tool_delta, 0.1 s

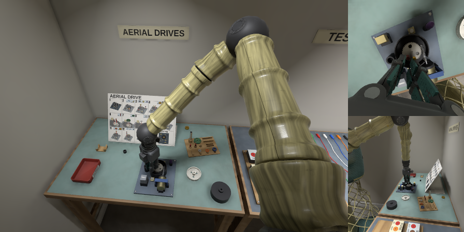R -110 731 497, 0 100 0, 74 0 -68, 15. Base. Head -28 39. Camera 1634, 0 64 77, 100 0 0

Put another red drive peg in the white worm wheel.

R504501459500500498500 B500500500
